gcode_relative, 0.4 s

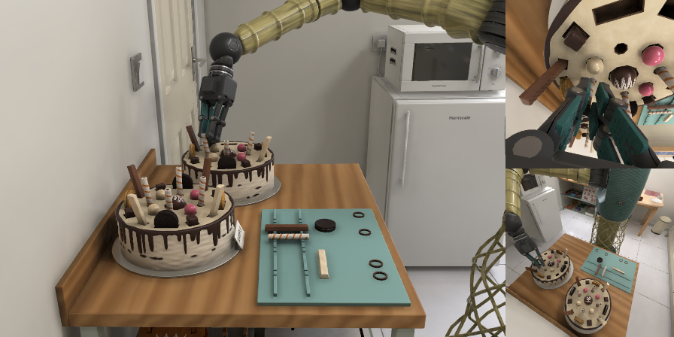R 759 -438 137, 32 46 -83, -69 72 12, 10. Base. Camera 1002 799 512, -26 -90 -35, -96 28 -2

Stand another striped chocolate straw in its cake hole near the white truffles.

G91 G1 X-0.6 Y-0.2 Z-0.2 A0.0 B0.0 C0.0 S8.0
